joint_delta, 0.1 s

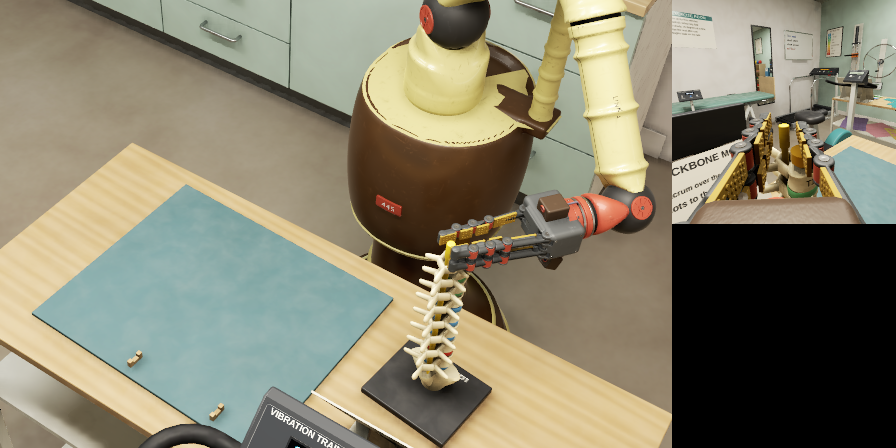R joints -56 16 38 85 -87 91 139, 570 312 384, 80 -60 -2, -60 -80 1, 30. Torso joints 193. Base. Camera 1500 678 1417, -60 -37 -72, -57 82 5

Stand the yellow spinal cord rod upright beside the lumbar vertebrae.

R489502501498504512504500 B500500500
